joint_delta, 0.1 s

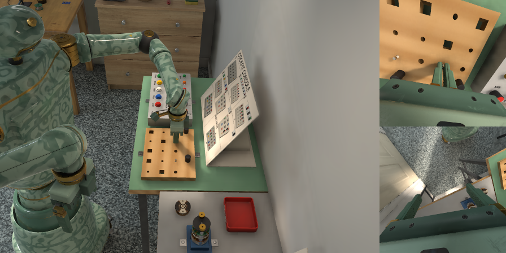R joints 147 59 -120 111 -103 116 -172, 424 -308 259, 0 0 -100, 0 100 0, 110. L joints 98 41 -104 96 115 -91 98, 512 219 14, -1 1 -100, -28 96 1, 5. Torso joints 298. Base. Camera 763 -707 969, -16 72 -68, 96 26 5

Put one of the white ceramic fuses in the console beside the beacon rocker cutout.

R500500500500500500500500 L508502501505509492505498 B500500500
